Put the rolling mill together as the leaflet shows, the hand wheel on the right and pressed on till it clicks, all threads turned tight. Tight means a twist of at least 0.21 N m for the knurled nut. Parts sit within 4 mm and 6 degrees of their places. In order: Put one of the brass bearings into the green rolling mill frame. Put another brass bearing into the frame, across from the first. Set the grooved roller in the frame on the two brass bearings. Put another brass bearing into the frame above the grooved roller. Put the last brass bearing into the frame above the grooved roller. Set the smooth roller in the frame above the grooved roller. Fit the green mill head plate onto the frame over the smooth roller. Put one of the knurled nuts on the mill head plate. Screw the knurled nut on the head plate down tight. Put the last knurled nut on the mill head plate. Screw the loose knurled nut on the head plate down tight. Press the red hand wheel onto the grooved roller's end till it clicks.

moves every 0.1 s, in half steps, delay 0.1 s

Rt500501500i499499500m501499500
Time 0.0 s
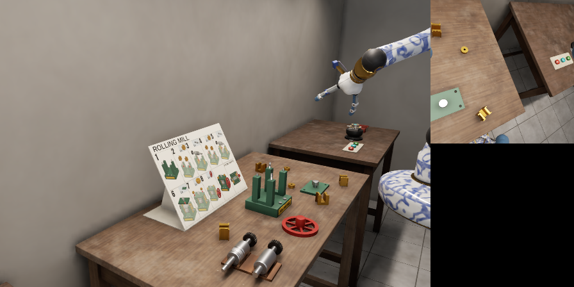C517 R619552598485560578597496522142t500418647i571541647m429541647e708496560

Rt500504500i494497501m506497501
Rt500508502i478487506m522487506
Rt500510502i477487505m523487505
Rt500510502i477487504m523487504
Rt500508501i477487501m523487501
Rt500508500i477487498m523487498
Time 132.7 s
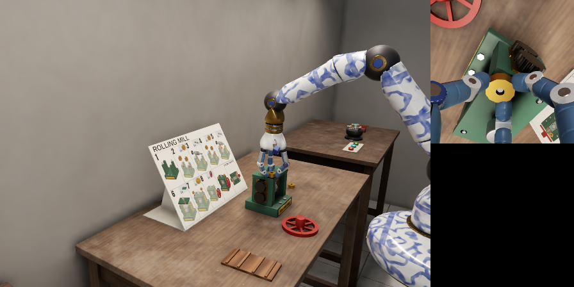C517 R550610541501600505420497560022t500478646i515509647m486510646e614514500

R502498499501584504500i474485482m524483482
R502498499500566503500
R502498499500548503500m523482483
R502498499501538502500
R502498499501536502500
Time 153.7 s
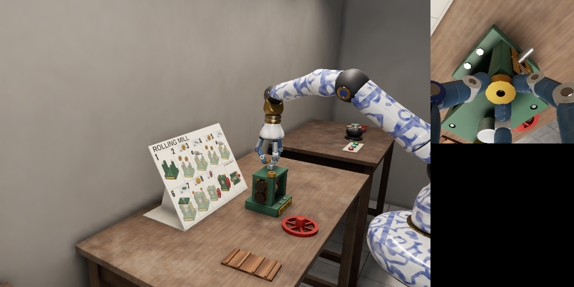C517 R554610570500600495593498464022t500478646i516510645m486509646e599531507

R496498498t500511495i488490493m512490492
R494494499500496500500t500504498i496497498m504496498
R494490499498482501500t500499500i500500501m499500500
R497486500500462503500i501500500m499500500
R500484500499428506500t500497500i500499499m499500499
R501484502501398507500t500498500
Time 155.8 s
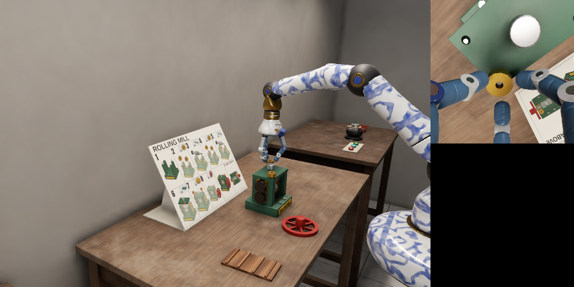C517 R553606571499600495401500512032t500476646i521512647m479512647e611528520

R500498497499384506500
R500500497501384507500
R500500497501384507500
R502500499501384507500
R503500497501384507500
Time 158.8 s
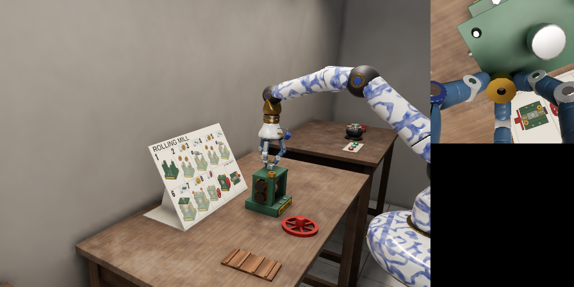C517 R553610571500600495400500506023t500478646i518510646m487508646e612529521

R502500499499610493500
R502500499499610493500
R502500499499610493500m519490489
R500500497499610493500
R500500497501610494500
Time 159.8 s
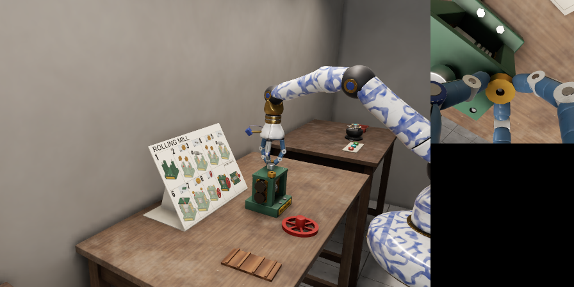C517 R554610571500600495550504586023t500478647i517510645m486508646e605528513

R497500497498610494500
R497500497499610493500t500516492m520491488
R497500497499610493500
R496500498501610494500
R496500498501602494500
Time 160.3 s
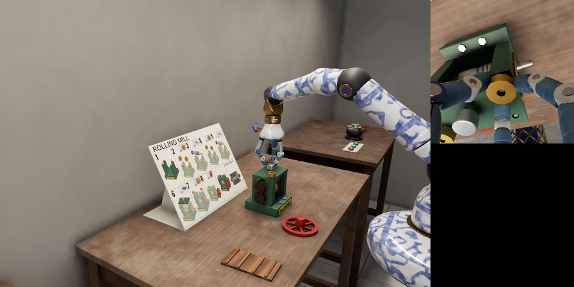C517 R554610570500600495600500503023t500479646i516511645m486509647e601530509

R497500500499566496500
hold
hold
hold
R500496500t500508497i491493496m511495495
R498492501500496503500t500499500i499500500m501500500
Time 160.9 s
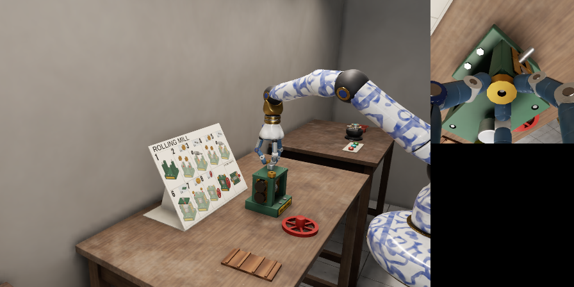C517 R554610570500600495593498464023t500479646i517511645m486509647e598531507

R498488501500482503500i501500500m499500500
R500486500501462504500t500498500i501500500m499500500
R501484502501430504500t500498500i501500499m499501499
R503486503501402504500t500499500m500501499
R503490503501386507500t500501500
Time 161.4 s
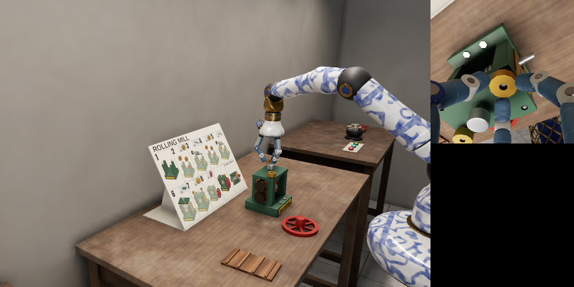C517 R554607570499600495600501502028t500476646i518513646m483510647e600529508

R501496502501384507500t500501500i501500501m496502500
R501498502501384507500t500499500i502499501
R500500503501384507500
R500500503501384507500
R498500501501384507500
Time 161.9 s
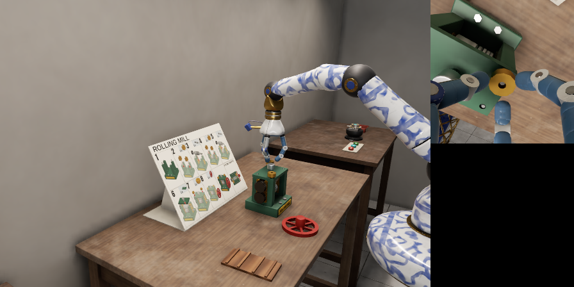C517 R554606571499600495546505589032t500476646i520512646m480512647e605527512

R497500503501384507500
R497498503501384507500
R498500501501384507500
R499500498501384507500
R499500498501384507500
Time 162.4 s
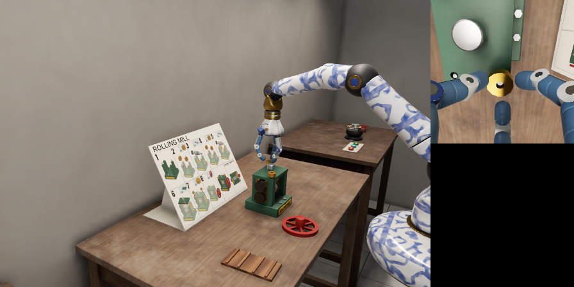C517 R553606571499600495444504583032t500476646i520512646m479513647e609527517

R499498498502384506500
R499498498502384506500
R499498498499384506500
R499500498499384506500
R499500498501384507500
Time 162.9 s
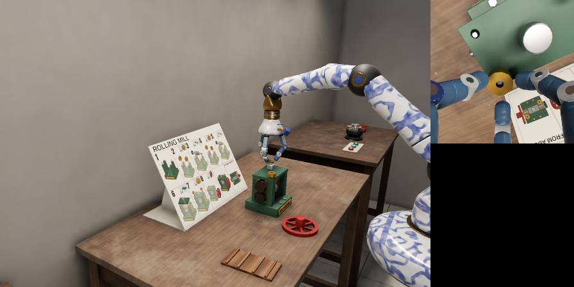C517 R553606571500600495400499490032t500476646i520512646m479513647e612528520

R500500497501384507500
R500500497501382507500
R500500497501384507500
R502500496501384507500
R503504497501384507500
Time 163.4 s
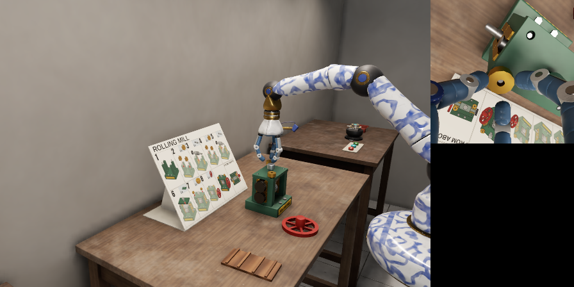C517 R552606570499600495461495408032t500476646i520512646m479513647e616529524

R504508499501384507500
R504512499501384507500
R502514499501392507500
R502512499501432504500
R500504500501474502500
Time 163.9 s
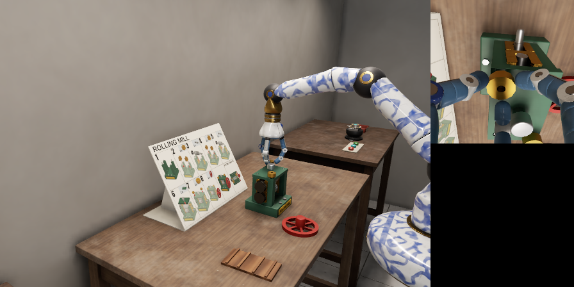C517 R553609570499600495558496419032t500476646i520512646m479513647e620530529

R500500500500496500500
hold
Rt500502500i498499500m503498499
R500498500500504500500t500504500i496498500m505497499
R498500501m505497500
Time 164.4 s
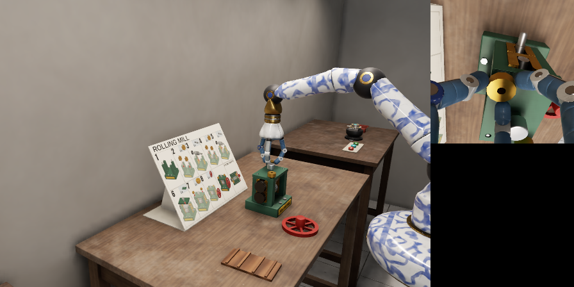C517 R553610570500600495562496421030t500476646i520511646m480512647e620531529

R498500501500506500500t500499500i496498500m504497500
R499500498500514500500i501500500m501499500
R499500498500548497500t500506498i492495496m507496496
R497500500499586493500t500513495i485491492m514491492
R497500503499606493500t500518493i479488488m519488488
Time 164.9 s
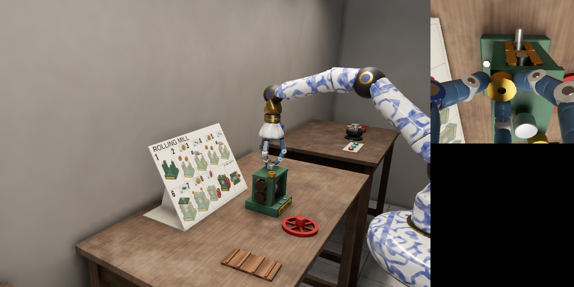C517 R553610570500600495539495408025t500478646i519510646m485510646e620530529

R498500501499610493500t500516493i479489488
R498498501501610494500
R498500501499610493500m517490490
R498500501499610493500
R498500501499610493500
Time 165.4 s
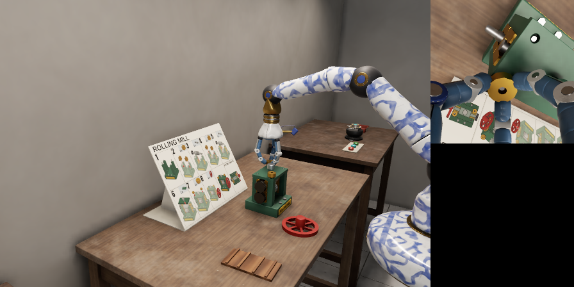C517 R552610570500600495443496418022t500479646i518510646m486509645e615529525

R500500500501610494500
R500500500501610494500
R500500500498610494500
R500500500498610494500
R500500500499610493500
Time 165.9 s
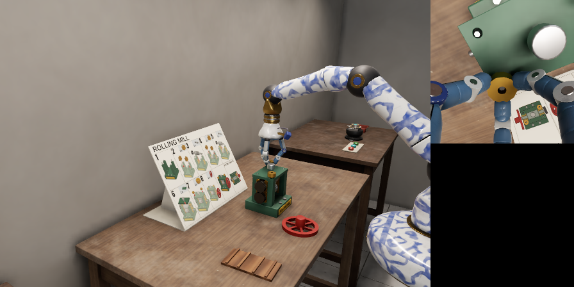C517 R553610571500600495400500506022t500479646i518509646m486508645e612529521

R499500498499610493500i478490488m516491491
R499500498498610494500
R499500498498610494500
R499500498499610493500
R499500498499610493500
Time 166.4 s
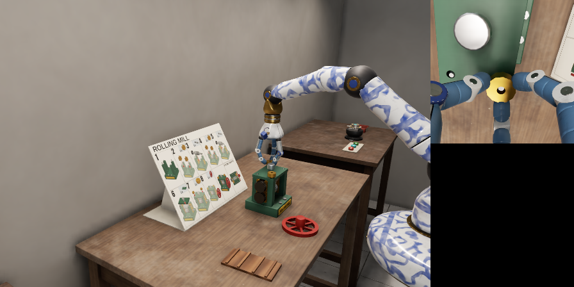C517 R554610571500600494452505588022t500479646i517509646m485508645e608529517

R499500498501610494500t500517492i480491489m517493491
R499500498501610494500
R499500498499610493500
R499500498499610493500i482489490m519493490
R499500498501610494500
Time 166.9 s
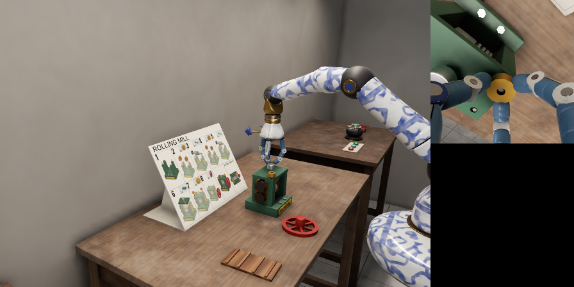C517 R554610571500600495550504587022t500479646i516511646m484508645e604529513

R499500498501610494500
R499502498498610494500
R497502497498612494500
R497502497499610493500
R499502498499602493500
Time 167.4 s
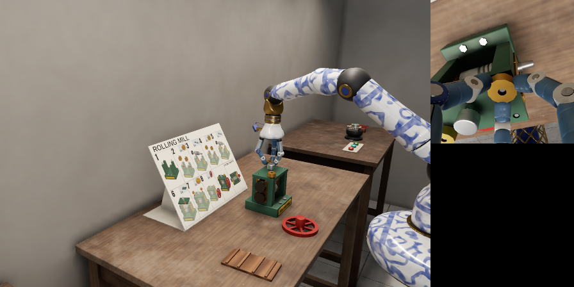C517 R554610570499600495600501503022t500480646i517511646m485510646e600530509

R499500498499566496500
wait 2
R500500500500500500500t500512494i484489491m516493492
Rt500510495i487491493m513495494
Rt500508496i490493495m510496496
Rt500503499i496498499m503498499
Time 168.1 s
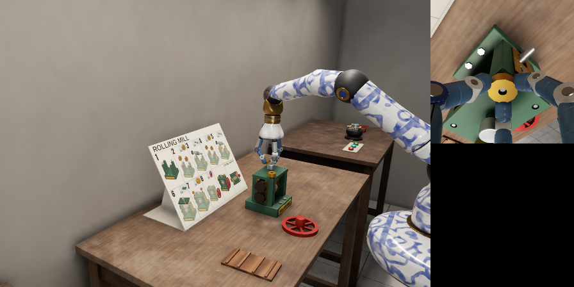C517 R553610570500600495593498464023t500480646i518511646m485510646e598531507

R500496500500496500500t500499500i499500500m499500500
R503492500501484502500t500499500i501500500
R503488500500464503500t500498500i501501500m499501500
R501484502499430506500i501500499m499501499
R501486502499398506500
R501490502501384507500i501500500m498501500
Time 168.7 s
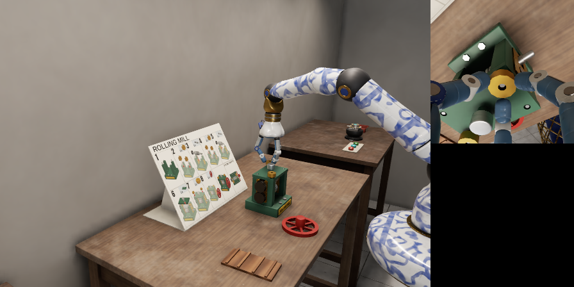C517 R554608570499600495600500492028t500477646i519512646m483511646e600529508

R500496503501382507500m497501501
R501498504501382507500t500499500i501500501
R500500503501382507500i501500500
R498500501501382507500m498500500
R498500501501382507500
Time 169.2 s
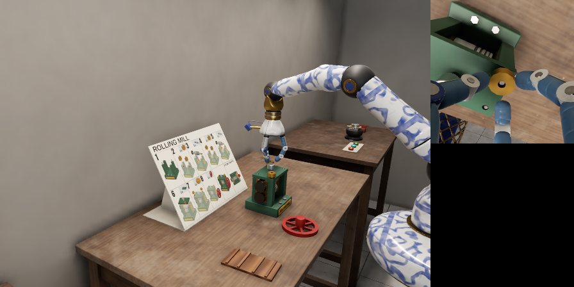C517 R554607571500600495554504584031t500476646i520512647m480512646e604528512

R498498501501382507500
R498498501499382506500
R498498501499382506500
R498502501501382507500
R497504500499384508500
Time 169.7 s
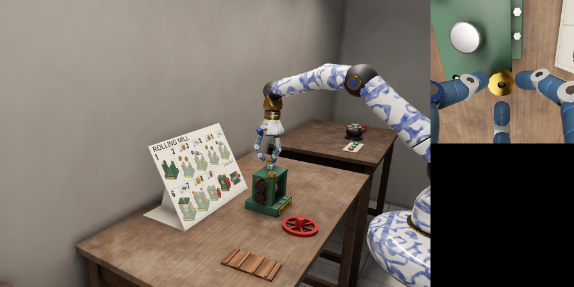C517 R553606571500600495450504586032t500476646i521512646m479512646e608528516

R499508498499382506500
R499514498501382507500
R497516497501390507500
R499510498501432504500
R500504500500474500500
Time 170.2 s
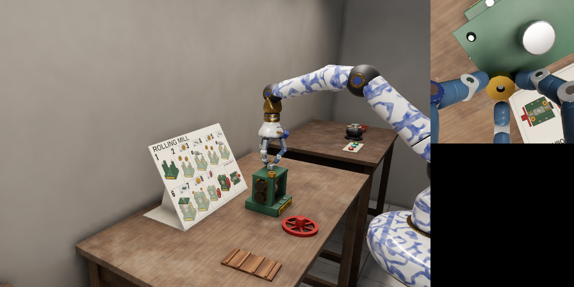C517 R553609571500600495400499498032t500476646i521512646m479512646e612528521

R500500500
hold
Rt500499500i498499500m502499500
R500500500500502500500i496498500m504498500
R500502500500504500500
R500500500500506500500i496498500m504498500
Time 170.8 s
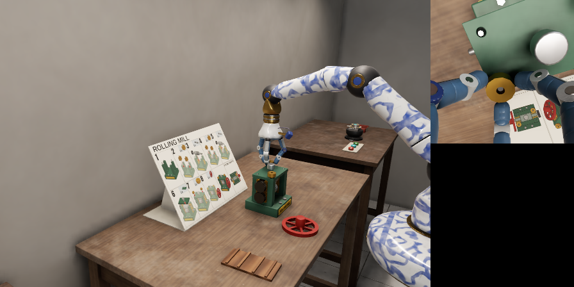C517 R553610571500600495401499486031t500475646i519511646m480511646e612529521

R500500500500514500500i501500500m504498500
R501500502500548497500m504498500
R503500500499586496500m504498500
R503500500501604494500t500504499i494497498m504497498
R503500500499608493500t500510496i486492494m511492493
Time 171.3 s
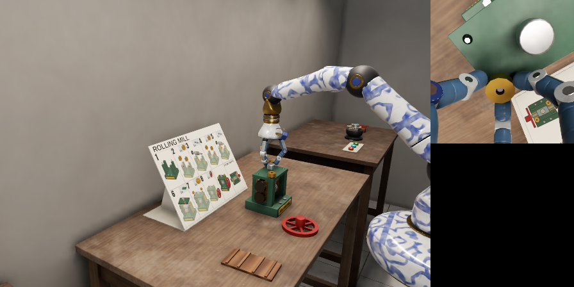C517 R553610571500600495402501522028t500474646i519511647m485510647e611529520

R503500500499608493500t500515494i480489489m518487488
R504500499499608493500t500515493i481489489m518486487
R503498497499610493500t500514494i482490490m517487488
R503498497499610493500
R505498496501608494500i483489490
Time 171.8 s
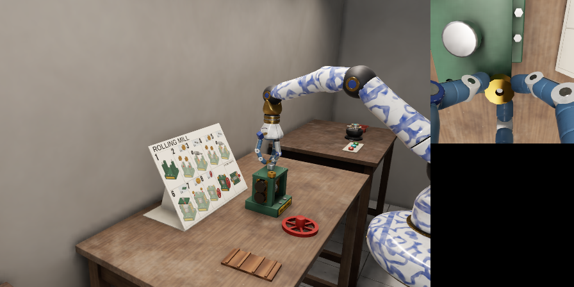C517 R553610571500600495466505594022t500478645i515509645m487511646e607529516

R503498495501608494500
R501498494499608493500
R501500494499608493500
R499500493499610493500
R499498493498608494500
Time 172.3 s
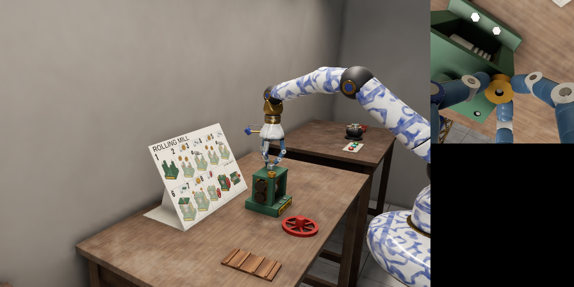C517 R554610571500600495561504579022t500477646i515509645m487511646e603529512

R498500494498608494500
R496500493499608493500
R495500494499608493500
R495500494499602493500
R495500497499564496500
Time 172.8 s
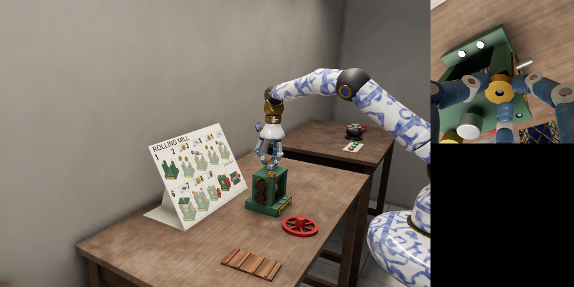C517 R554610570500600495600500491022t500478645i515509645m487511646e599530508

R495500497499524498500
hold
hold
R493496495t500510496i487491493m513489492
R492494496498496501500t500503499i495497498m504496498
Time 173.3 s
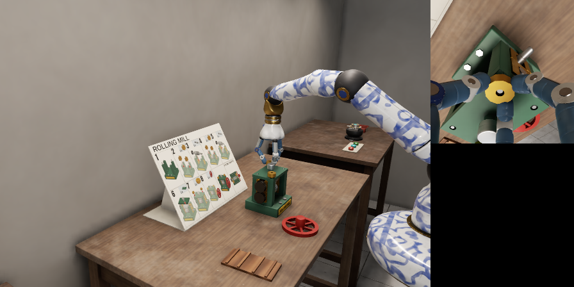C517 R554610570500600495593498462022t500478645i515509645m487511646e598531507

R493490495498482501500t500499500i500500499m499500500
R495486497500462503500t500498500i500500499m499500500
R497484500499430506500i499499499m499500499
R500484500499404506500t500499500
R500490500501392507500t500501500m499500500
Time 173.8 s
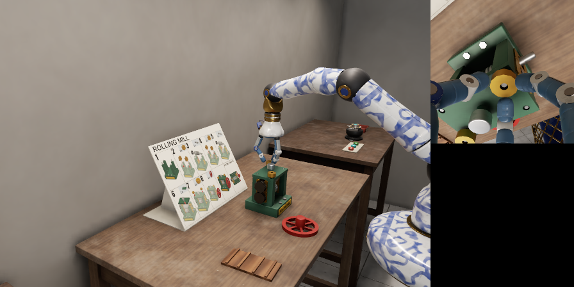C517 R553607570500600495600500499027t500476645i518513646m486512646e599530508

R500496500501388507500t500502500i499497499
R503498503501390507500t500501501i503500501m495501501
R503498503501390507500t500500501i503501501
R501500502499390506500t500499501i504502501m495501500
R500500503499390506500t500498500m497500500
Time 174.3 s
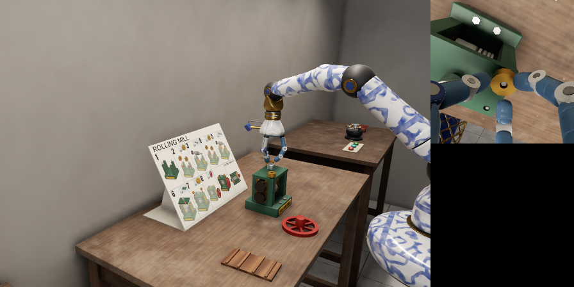C517 R554607570500600495554504584028t500477646i519511646m482513646e604528511

R500506503501390507500
R501510502501390507500t500499500
R500514500499390506500
R498514501499398506500m499500500
R498510501501436504500
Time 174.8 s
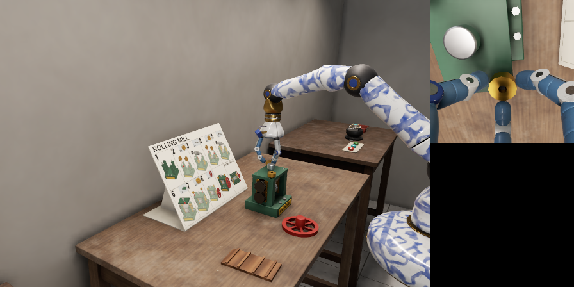C517 R553609571500600495457505590032t500476646i521512647m480513646e607528516

R500504500500476503500
hold
hold
R500500500500504500500t500502500i498499500m502498500
R500500500500506500500t500504500i496498500m504497500
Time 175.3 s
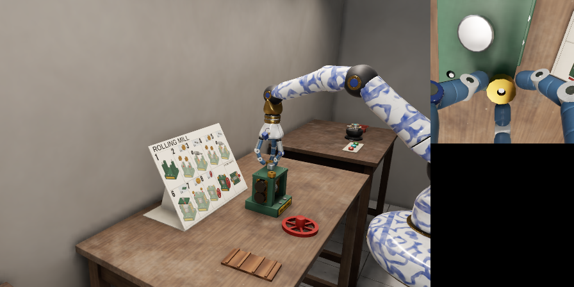C517 R553610571499600495440504580033t500476646i521512647m479513646e608528517

R500500500500506500500
R500500500499506498500t500502500i496497500m504498500
R500498500500506497500t500499500i500499500m504498500
R500500500502512499500t500504499i495497498m505497498
R502500499500548497500t500513495i484491492m514491492
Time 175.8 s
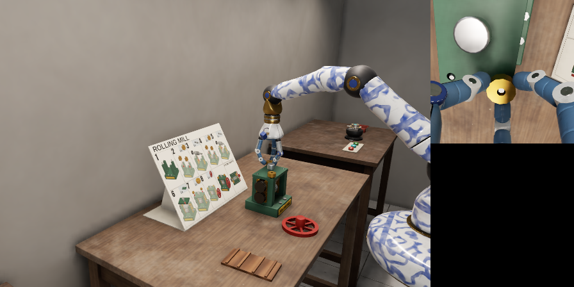C517 R553610571500600495445504584026t500477647i518510647m483510647e608528517

R502500499499588496500t500520491i476487486m521487486
R502500499499606493500t500516493i479489488m518487489
R502498499499608493500t500517491i478488486m520486487
R502498499501610494500t500519490i476486484m522484485
R502498496501606494500t500520489i475485483m523484483
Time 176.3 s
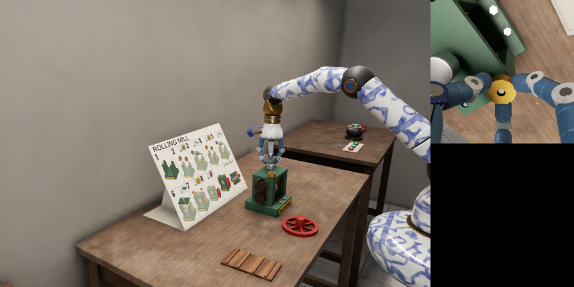C517 R553610571500600494525506597022t500480646i516510646m485510646e605529514

R502498496501580494500i476485484m523484484
R500498497499554496500
R500498497500540497500
R500498497500536497500
R500498497500536497500
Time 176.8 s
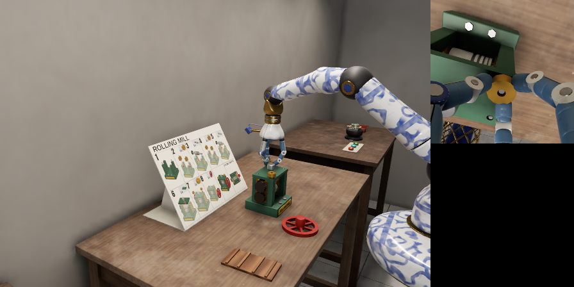C517 R554610570499600495576504565022t500480646i516510646m485511646e603529511

R500498497499536498500m522482484
R500498497499536498500
R500498497497536497500
R500498497499536496500
R500498497500536497500i473488484m520481484
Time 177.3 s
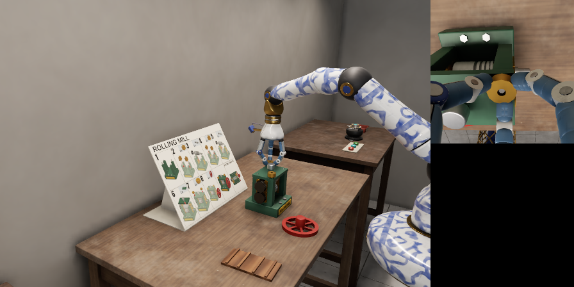C517 R554610570499600495593502537022t500480646i517508646m486511646e601529510

R499498498500538497500
R499498498499536498500i472489484m518479485
R499498498499528498500
R499498498499518498500
R499498498499514498500i472490483m517477484
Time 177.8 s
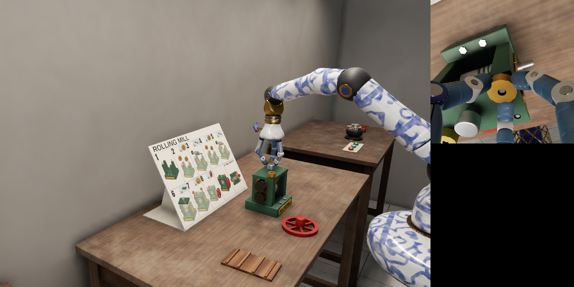C517 R554610570499600495600501508022t500480646i518508646m487512646e600529508

R499498498499514498500
R499498498499514498500
R499498498499514498500i471491483m517476484
R500500500500496500500
Ri470492483m516475483
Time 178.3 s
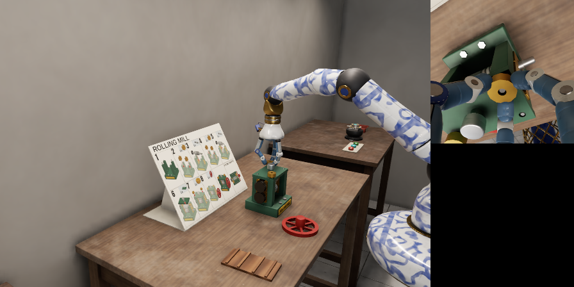C517 R554610570500600495600500499022t500480646i518507646m487512646e600530508

hold
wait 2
R500494500t500510496i485495493m510488493
R499486498t500501500i499500500m501500500
R502464496498498501500t500499500i501500500m499500500
R505442488497488505500t500499500i500501500m498500500
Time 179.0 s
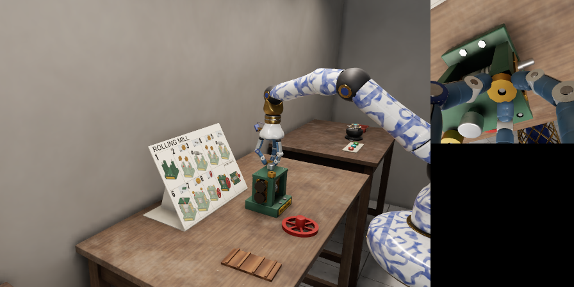C517 R554610570500600495600500503024t500480646i519508647m486513646e600530508

R517436460494462515500t500497500i501501500m497501500
R526444434490434526500t500493500i505504500m491503500
R535462417491416536500t500494500i505504500
R539488411493408542500i504504500m493501500
R537510413500408547500
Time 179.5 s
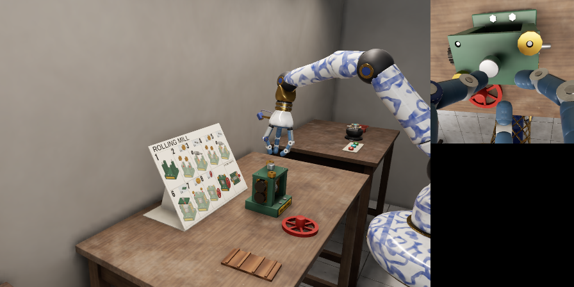C517 R558596557486598487588519544034t500474646i522512646m480514646e613514502

R535522417503408552500
R533532424507410553500
R531544428513414557500
R530558432518418560500
R527570439521420563500
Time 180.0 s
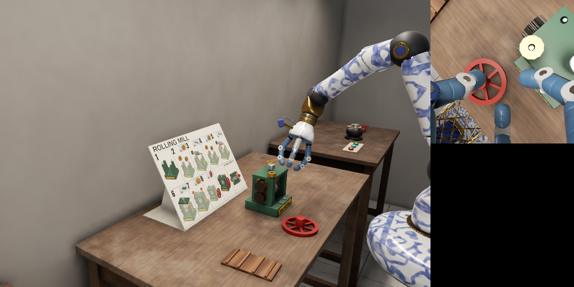C517 R566602535460587470513538592039t500473646i524514647m476514646e631504499

R524584447525426565500
R520592455527438561500
R514582470521458545500
R510566484512476527500
R505538493505488512500
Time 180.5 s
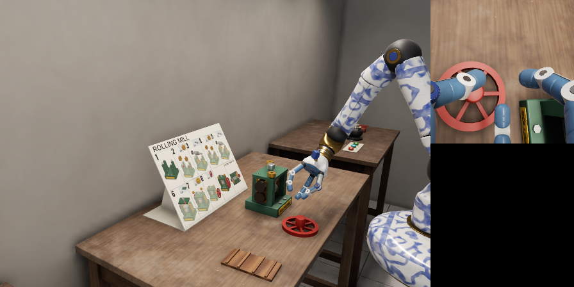C517 R571623522441569457445505583039t500473646i524514647m476514646e633511514

R503514497503496503500
hold
R500498500
Rt500486501i494496501m506496501
Rt500484501
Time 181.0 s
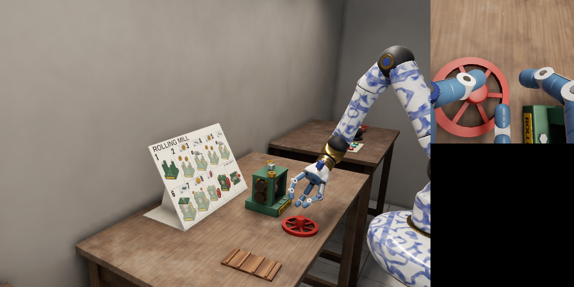C517 R571628521440567456440500580039t500473646i524514647m476514646e633514518

Rt500485500
R500500500t500489500i493496500m507496500
Ri493496499m507496499
hold
hold
